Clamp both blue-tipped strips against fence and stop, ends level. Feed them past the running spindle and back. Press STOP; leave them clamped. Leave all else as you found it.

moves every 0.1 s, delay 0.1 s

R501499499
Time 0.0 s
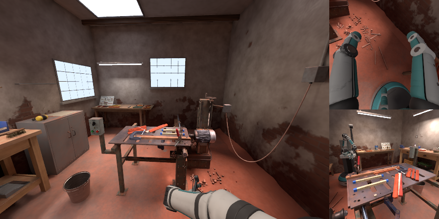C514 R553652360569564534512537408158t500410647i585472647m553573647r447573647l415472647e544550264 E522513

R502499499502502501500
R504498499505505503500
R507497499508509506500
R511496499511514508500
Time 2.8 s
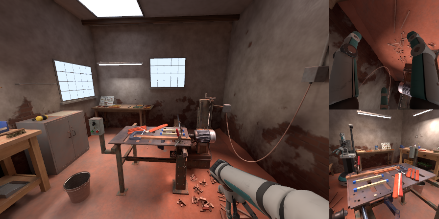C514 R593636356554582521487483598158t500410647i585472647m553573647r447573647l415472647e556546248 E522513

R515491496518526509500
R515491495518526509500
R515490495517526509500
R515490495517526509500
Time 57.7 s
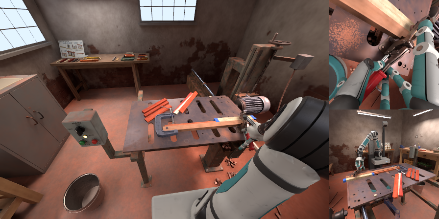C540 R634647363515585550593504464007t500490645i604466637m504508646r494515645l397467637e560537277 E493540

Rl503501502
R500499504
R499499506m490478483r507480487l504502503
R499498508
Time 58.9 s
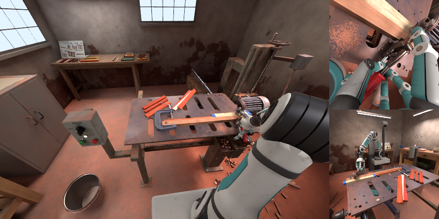C540 R632647381516585550593504464008t500492644i593470644m500510645r491515645l409471644e564540286 E493540

R495500539i498501501
R495500537
R495500535i498500500l501500500
R496500534
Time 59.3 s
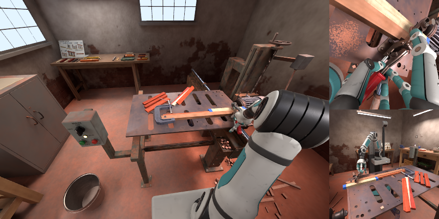C540 R631647396516585550593504464007t500491644i591471645m500510645r491515645l411471645e567544294 E493540

R496500534
R496500534
R496500535
R496500536
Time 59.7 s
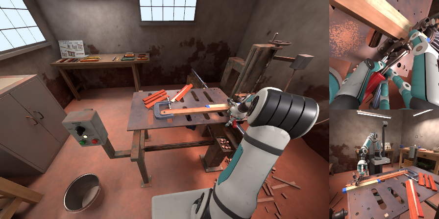C540 R629647409515585550593504464007t500492644i589471645m500510645r491514645l411471645e569548302 E493540

R496500537
R496500538
R496500537
R496500537
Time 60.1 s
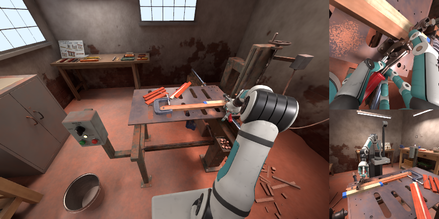C540 R628647421515585550593504464007t500492644i589471645m500510645r491514645l411471645e571552309 E493540

R496500536
R496500536
R496500534
R496500531
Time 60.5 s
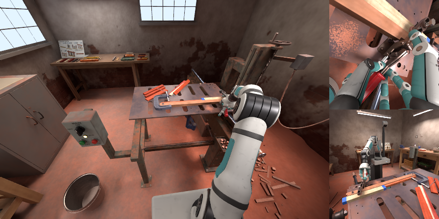C540 R626647437515585550593504464007t500491644i589471645m500510645r491514645l411471645e572561320 E493540

R497500528m491480484
R497500523
R498500517
R499500511
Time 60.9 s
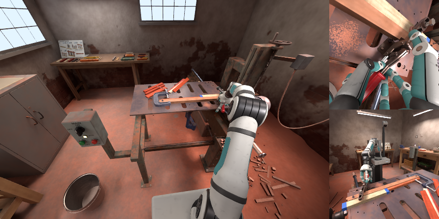C540 R625647447515585550593504464007t500491645i589471645m501510645r492514645l411471645e573569326 E493540

R499500506
R499500504
R499500505
R499500506
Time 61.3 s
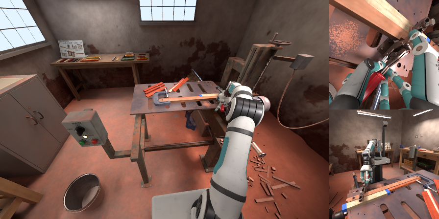C540 R625647449515585550593504464007t500491644i589471645m500510644r491514645l411471645e573570328 E493540

R500500507
Rm492479485
hold
hold
